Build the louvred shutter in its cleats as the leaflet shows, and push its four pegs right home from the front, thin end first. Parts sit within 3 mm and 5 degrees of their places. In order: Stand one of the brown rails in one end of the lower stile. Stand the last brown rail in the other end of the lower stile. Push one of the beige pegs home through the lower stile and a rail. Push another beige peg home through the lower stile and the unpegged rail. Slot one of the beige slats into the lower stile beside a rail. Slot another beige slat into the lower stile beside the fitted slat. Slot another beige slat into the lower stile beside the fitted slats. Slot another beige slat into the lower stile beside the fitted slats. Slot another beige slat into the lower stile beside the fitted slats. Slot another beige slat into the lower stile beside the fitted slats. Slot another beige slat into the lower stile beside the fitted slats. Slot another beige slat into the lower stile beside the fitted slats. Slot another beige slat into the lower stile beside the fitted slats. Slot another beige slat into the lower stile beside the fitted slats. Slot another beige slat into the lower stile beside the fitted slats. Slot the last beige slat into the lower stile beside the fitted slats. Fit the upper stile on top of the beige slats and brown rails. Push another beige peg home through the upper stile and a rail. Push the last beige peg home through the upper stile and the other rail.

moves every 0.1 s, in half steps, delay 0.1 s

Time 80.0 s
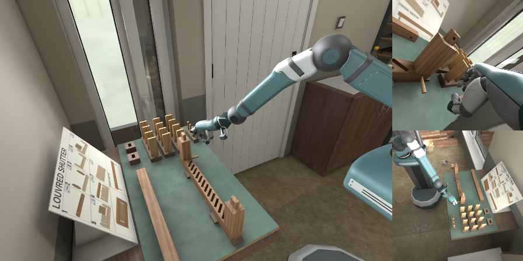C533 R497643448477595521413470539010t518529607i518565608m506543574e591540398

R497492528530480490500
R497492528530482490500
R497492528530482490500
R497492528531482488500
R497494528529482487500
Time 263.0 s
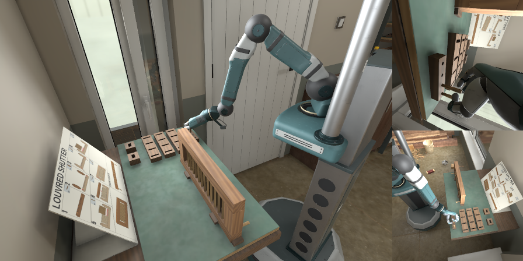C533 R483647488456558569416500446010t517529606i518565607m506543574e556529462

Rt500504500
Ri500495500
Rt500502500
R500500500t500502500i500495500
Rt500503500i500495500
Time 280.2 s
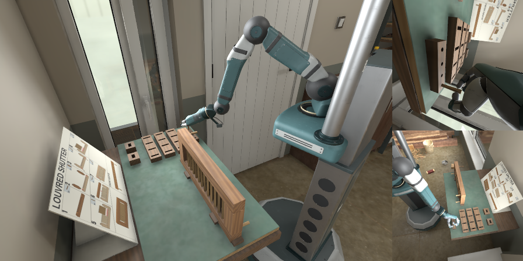C533 R480647495458557571414500449004t517533607i518561608m506543574e556531465

Rt500502500
R500500500501500498500i500495500
Rt500503500i500495500
R500500500500500500500t501500499i500499499
Rt501502498i501498498m500500498
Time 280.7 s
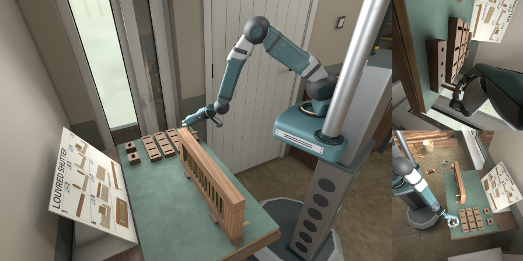C533 R480647495458557571414500449000t517535607i519556609m506543574e556531465

Rt501504497i501496497m500500497
R500498500m500500497
R500492500t500505498i500495498m500500497
R502484501m500500497
R502472501i501495498m500500497
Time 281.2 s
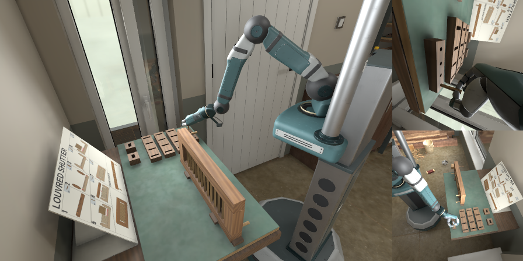C533 R480646495458557571414500449000t518535606i519555607m507543570e556531465

R501462498m500500497
R504462495496502499500
R508468489491502498500m500500497
R510478483488504499500
R513490475481506499500t501505498m500500497
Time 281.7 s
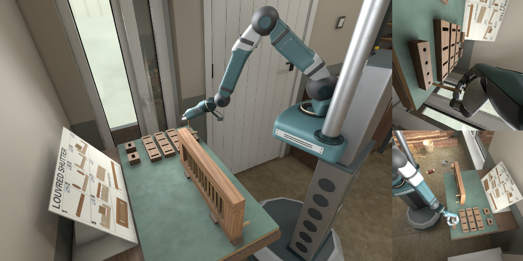C533 R481637493459560569413498450000t517535606i519555607m507544566e562523463

R518494469477508498500
R523494462472510497500
R526494455468512496500m500501499
R526494452466514495500
R526494452468514494500
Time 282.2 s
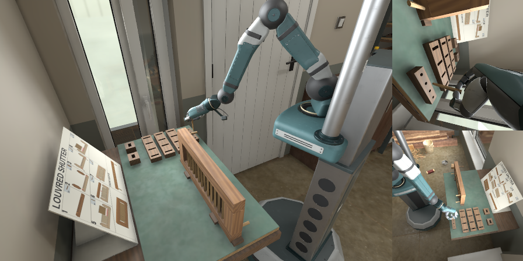C533 R487636482467577555409489460000t517535606i519555607m507544563e567518459

R528494451468514494500
R528492451468516494500
R528494451469516492500
R527496450469516492500
R528496449469518492500
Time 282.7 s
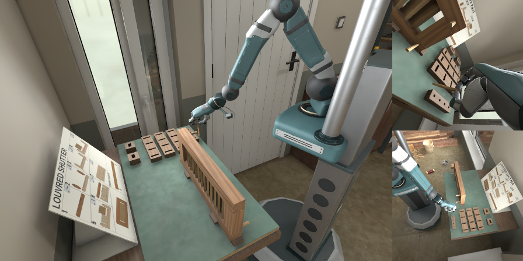C533 R495635468479592533404485478000t517535606i519555607m507544563e574512454

R528494449470518490500
R529494447470518490500
R527494446470518490500
R526494445471518489500
R526496445472520487500
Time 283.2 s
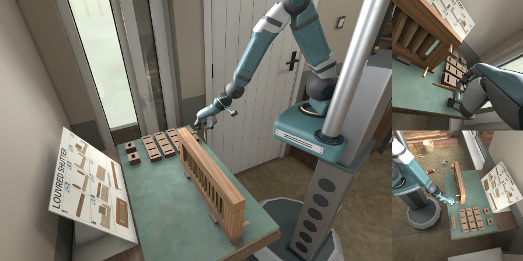C533 R503634453490599508400490499000t517535606i519555607m507544563e580508450

R527494443472520487500
R527494440472520487500
R526494437473520485500
R526494435475522484500
R524492433475522484500
